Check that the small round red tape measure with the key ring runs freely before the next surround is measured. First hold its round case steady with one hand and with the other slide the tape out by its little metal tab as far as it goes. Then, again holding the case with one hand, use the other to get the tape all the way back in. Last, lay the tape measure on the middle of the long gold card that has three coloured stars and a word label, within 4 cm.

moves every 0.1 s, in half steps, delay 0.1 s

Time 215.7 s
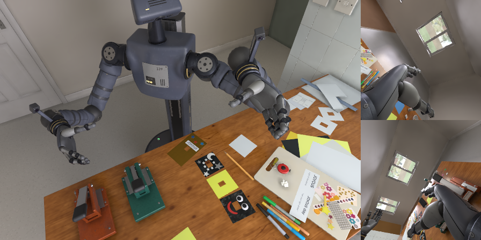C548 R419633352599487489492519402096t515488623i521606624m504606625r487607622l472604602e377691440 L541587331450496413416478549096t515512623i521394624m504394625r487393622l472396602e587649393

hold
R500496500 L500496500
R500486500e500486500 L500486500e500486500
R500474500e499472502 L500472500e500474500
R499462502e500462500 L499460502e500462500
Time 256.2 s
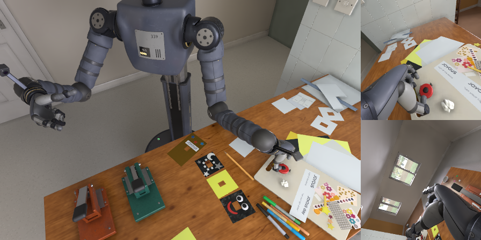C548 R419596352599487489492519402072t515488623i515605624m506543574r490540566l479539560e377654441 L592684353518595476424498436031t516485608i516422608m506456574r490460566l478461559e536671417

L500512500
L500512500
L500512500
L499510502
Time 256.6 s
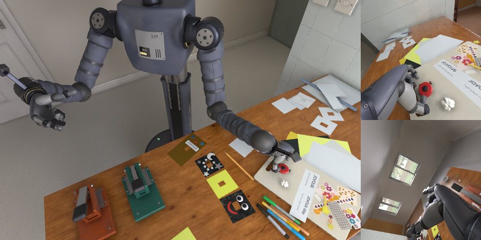C548 R419596352599487489492519402072t515488623i515605624m506543574r490540566l479539560e377654441 L592687353518595476423498436031t516485608i516422608m506456574r490460566l478461559e535672418

L499510502e505502509
L500512500
L500512500
L500512500
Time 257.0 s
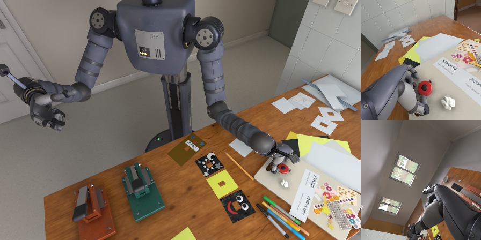C548 R419596352599487489492519402072t515488623i515605624m506543574r490540566l479539560e377654441 L592689353518595476423498436031t516485608i516422608m506456574r490460566l478461559e535672419

L500510500
L500514500
L500500500i500499501
hold
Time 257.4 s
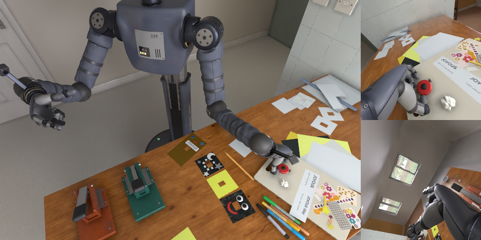C548 R419596353599487489492519402072t515488623i515605624m506543574r490540566l479539560e377654441 L592690353518595475423498436031t516485607i516422607m506456574r490460566l478461559e535672419

hold
hold
hold
hold
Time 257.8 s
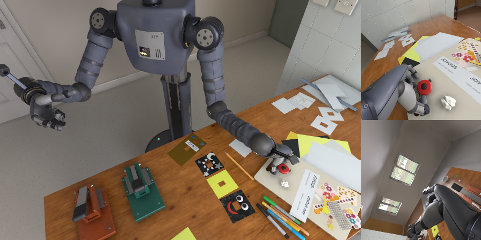C548 R419596352599487489492519402072t515488623i515605624m506543574r490540566l479539560e377654441 L592690353518595476423498436032t516485608i516421608m506456574r490460566l478461559e535672419

hold
hold
hold
Li499499501
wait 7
Li500499500
hold
hold
hold
hold
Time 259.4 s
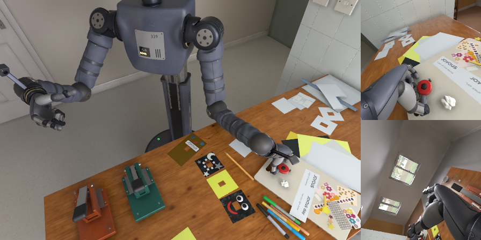C548 R419596352599487489492519402072t515488623i515605624m506543574r490540566l479539560e377654441 L592690353518595476423498436032t516485608i516421608m506456574r490460566l478461559e535672419

hold
L506502505498500499500
L510502507t500497499i500503500
L508502506t501495499i501505500
L504502502i501505500
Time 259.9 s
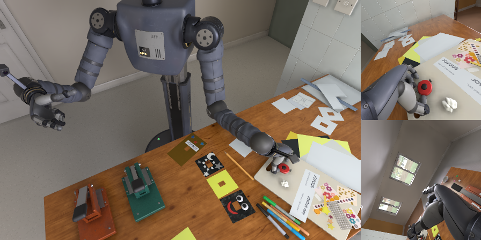C548 R419596352599487489492519402072t515488623i515605624m506543574r490540566l479539560e377654441 L592690354519595475423498436031t516485608i516422608m506456574r490460566l478461559e535672420

Lt501495499i501505500
L499502497i500505500
Lt500499500i499500500
Lt499498499i500504499m500500499r500500499
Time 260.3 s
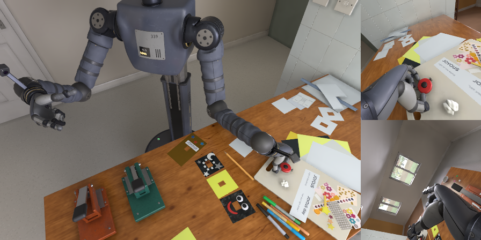C548 R419596352599487489492519402072t515488623i515605624m506543574r490540566l479539560e377654441 L593690355519595475423498436023t517480607i517428608m506456574r490460566l478461559e535673420

L500498500m500500497r500500498l501500498
L500492500t500496499i501505499r500500497
L500486500t500496499i501506499m500500497l500500498
L500482500t500495499i501506498m500500497r500499498l500499498
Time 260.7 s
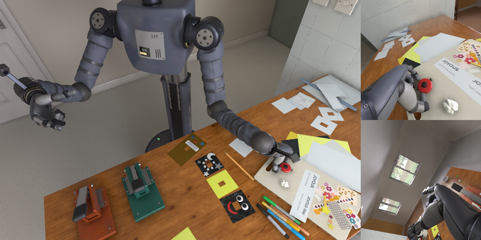C548 R419596352599487489492519402072t515488623i515605624m506543574r490540566l479539560e377654441 L593690354518595475423498436023t516480607i517428608m506456572r490460564l479461558e535672420

L500478500t500494498i501507498r500499498
L500478500
Lt500493498i501508497m500500498r500499498l500500498
hold
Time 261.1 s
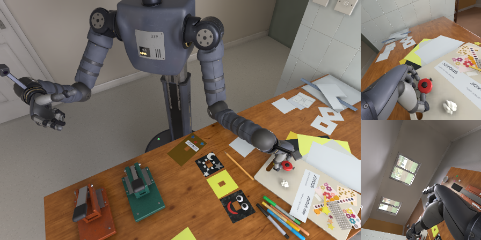C548 R419596352599487489492519402072t515488623i515605624m506543574r490540566l479539560e377654441 L593685354518595475423498436023t517480607i517428608m506456569r490459562l479460556e536672419

Lt500492497i501509496m500500498r500499498
hold
Lt501490497i502511496m500500498r499500498l500499499
hold
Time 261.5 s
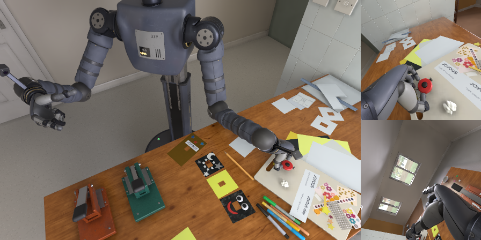C548 R419596352599487489492519402072t515488623i515605624m506543574r490540566l479539560e377654441 L593685354518595475423498436023t517480607i517428608m506456567r490458559l478460554e536672418

Lt500489496i502512495m500499498l500499498
hold
Lt499487496i502513495r500499499
hold
hold
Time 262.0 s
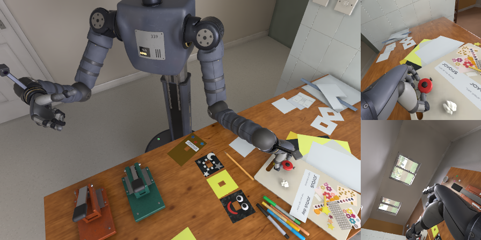C548 R419596352599487489492519402072t515488623i515605624m506543574r490540566l479539560e377654441 L593685354518595475423498436023t517480607i517428608m506455564r490458558l478459552e536672418

Lm500500498r500499498l500499499
hold
hold
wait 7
L499506502
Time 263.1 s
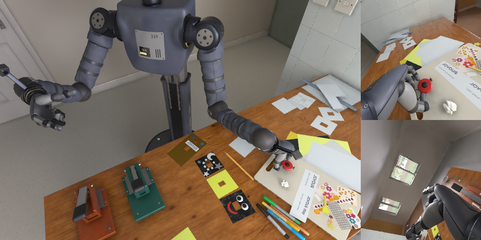C548 R419596352599487489492519402072t515488623i515605624m506543574r490540566l479539560e377654441 L593685354518595475423498436023t516480607i517428608m506455563r490457556l478458551e536672418

L499514502
L500520500
L500518500
L500512500501500498500
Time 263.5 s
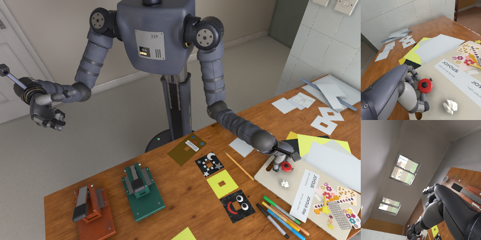C548 R419596352599487489492519402072t515488623i515605624m506543574r490540566l479539560e377654441 L593688354518595475423498436023t516480607i517428608m506455563r490457556l478458551e535672419

L502508501t501490497i502510496
L500504500500500500500t500497499i501504499
Lt500501500i500499500
Lt499502500i499498500
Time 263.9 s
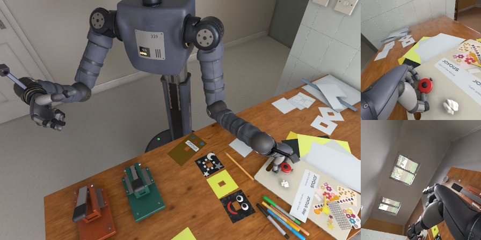C548 R419596352599487489492519402072t515488623i515605624m506543574r490540566l479539560e377654441 L593690355519595475423499436023t517480607i517428608m506455563r490457556l478458551e535673420

Lt499504500i499496500
Lt499505501i499493501m500501503r500502502l501501502
Lm500501506r500501503l500501502
Li500497500m500500507r500502506l501502505
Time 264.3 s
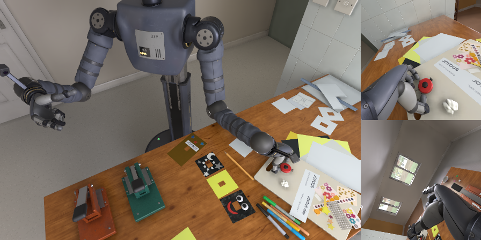C548 R419596352599487489492519402072t515488623i515605624m506543574r490540566l479539560e377654441 L593690354519595475423499436030t516484608i516423609m506456564r490458557l478458552e535673420

Lm500500506r500501504l500501503
Lm500500505l501501505
Lm500500504r500500502l501501504
L502494501r500500502
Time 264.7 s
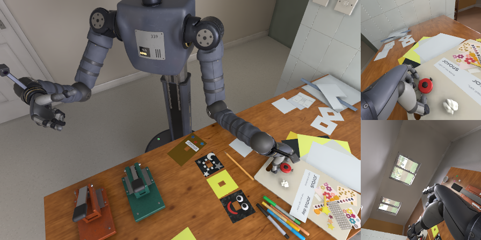C548 R419596352599487489492519402072t515488623i515605624m506543574r490540566l479539560e377654441 L593690354519595475423499436032t516485608i516421608m506456572r490459562l478460557e535673420

L500486500r500500502
L500480500r500500502
L499478502r500500502
L499478502
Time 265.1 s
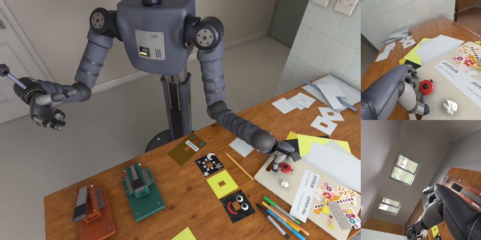C548 R419596352599487489492519402072t515488623i515605624m506543574r490540566l479539560e377654441 L593687355519595475423499436032t516485608i516421608m506456574r490459565l479461559e535672419

L500482500r500501501
L500490500
hold
hold
